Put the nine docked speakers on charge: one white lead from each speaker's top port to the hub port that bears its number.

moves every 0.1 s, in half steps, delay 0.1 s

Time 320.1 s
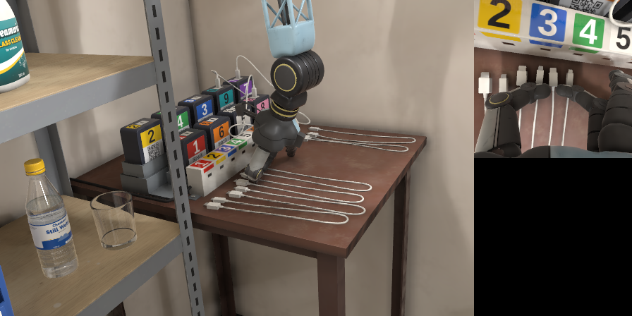C521 R503615520467589531547487587008t500484656i530609669m500515661r470620661e523438500

Ri500511492r500504496
Ri500509493
Ri500507494r500504496
hold
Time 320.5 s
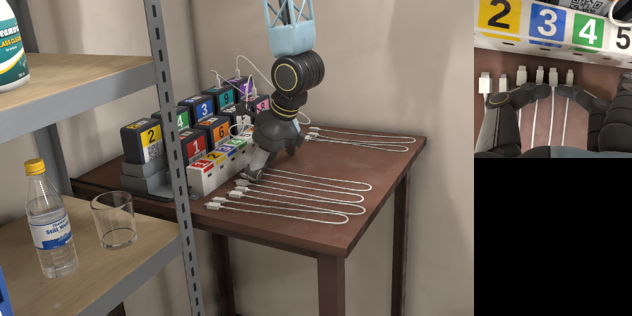C521 R503615520466589531547488587008t500484656i530623659m500515661r470622659e524438501

hold
R504502506503504499500
R513500511503506499500
R524500519501514498500
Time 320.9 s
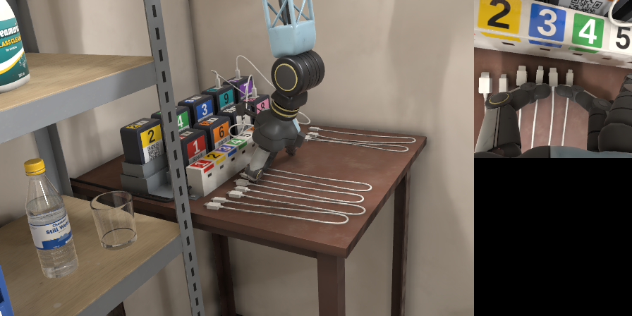C521 R503615521467589532549487587008t500483657i530626656m500515661r470621661e523438500

R534502526500522500500
R538502528500522500500
R535500524500516500500
R523492516501508498500
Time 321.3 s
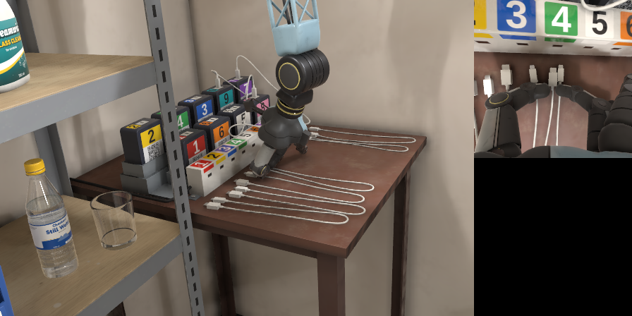C521 R509615525471589535559488580008t500483658i530626656m500514661r470620661e526438503

R512480508499504497500
R500468504492500489500
R495460506486498479500
R490458511480498472500
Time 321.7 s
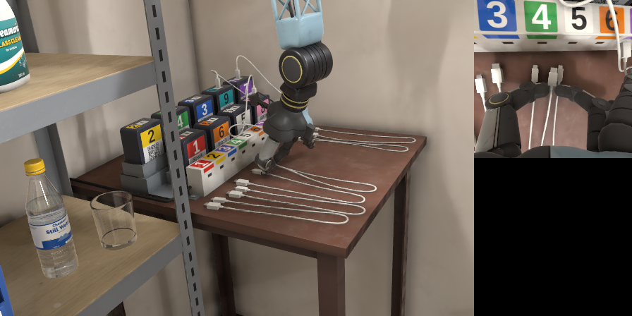C521 R512611527474590534561487579008t500481660i530626656m500512660r470620661e527434503

R487460513478498469500
R485460517476498468500
R485462517474498467500t500511493r500504496
R482464518474498467500
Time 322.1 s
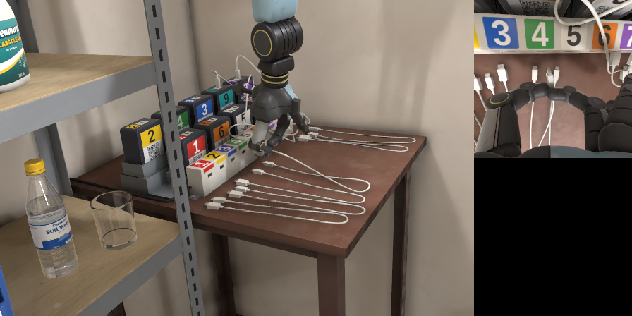C521 R510603529495598518556488582000t500482660i530626656m500500649r470620661e523422494

R480472517480498472500
R487484512490498484500r500504496
R496496503
Rr500504496
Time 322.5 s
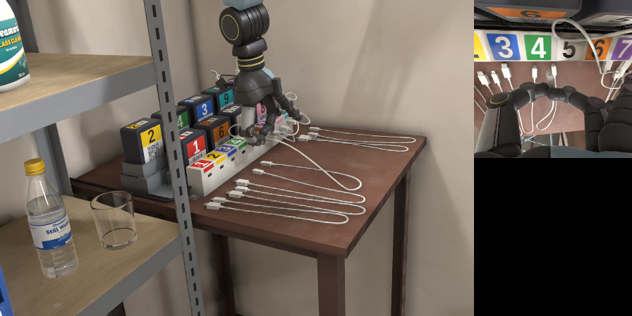C521 R507598532510599507554489584000t500482660i530626656m500500650r470619662e520422489

Rr500504496
R500500500
R502502501502500501500r500504496
R508508502508502502500r500504496
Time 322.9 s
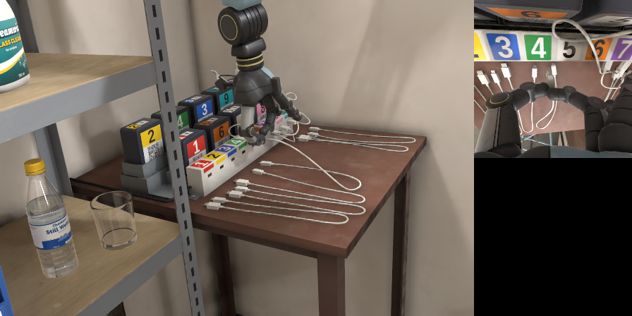C521 R507598532510599507554488584000t500482660i530626656m500500650r470618663e520422489

R513514504516502504500
R518518504527502509500r500504496
R521520506531502513500
R524522505531504518500r500504496
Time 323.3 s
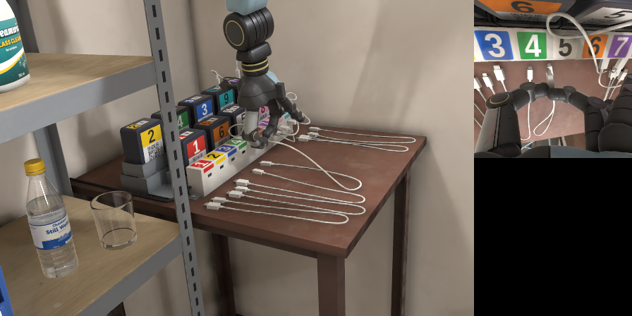C521 R509601533507598517555482582000t500482660i530626656m500500650r470617664e516424485

R525526508529504523500
R522528509522504529500r500505496
R521530511514504534500r500505496e546528583
R517530511507504535500e565532604
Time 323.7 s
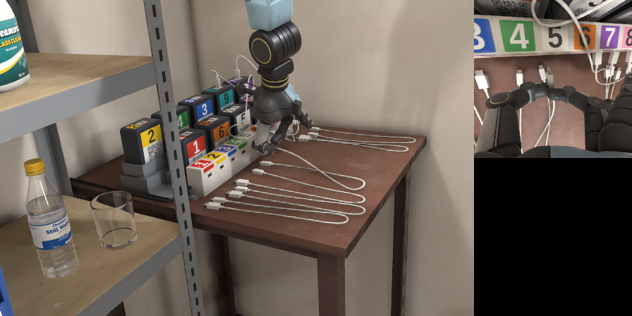C521 R513606535493593535560476576000t500482660i530626656m500500650r470616664e515429486

R514532512502502532500r500504496e571534605
R516532517499502520500r500504496e555536579
R517530524e539532553
R516522521498500504500r500504496e524522532
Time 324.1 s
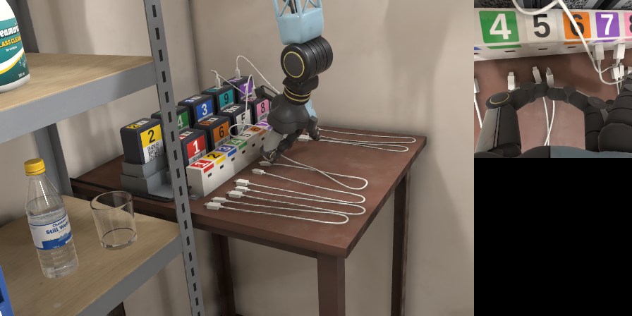C521 R517612538476589538566486574000t500482660i530626656m500500650r470618663e528437505

R513510518e520512523
R508502511r500504496
Rr500504496
Rt500510494
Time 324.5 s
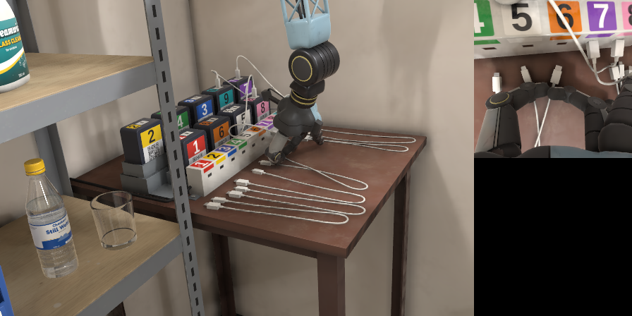C521 R519614541475589538566487574000t500482660i530626656m500501650r470617664e530438508

Rt500509495r500505496
Rr500505496
Rt500504498i500499501m500501504r500508493
Rt500501497m500515510r500505496
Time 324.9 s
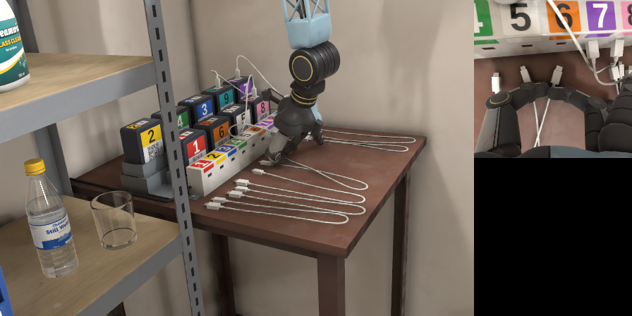C521 R519614541475589537566488574000t500482660i530626656m500501650r470620662e530438508

Rt500497496m500518509r500504496
Rt500494497m500518506r500504496
Rt500492498m500510502r500502498
Rt500495500
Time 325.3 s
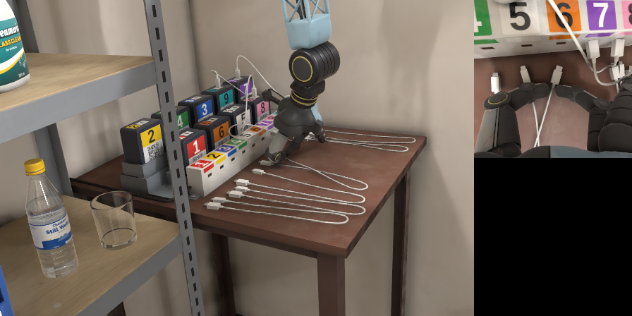C521 R519615541475589538566487574016t500479657i530625656m500518660r470624657e530438508

Rt500498501
Rt500500502
hold
Rt500501501
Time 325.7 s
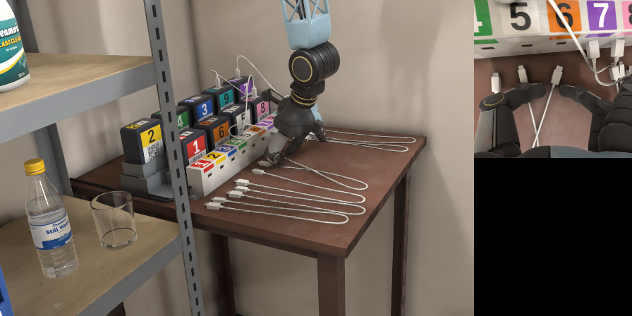C521 R519615541475589538566487574021t500476657i530625657m500521660r470625657e530438508

hold
hold
hold
R503494499
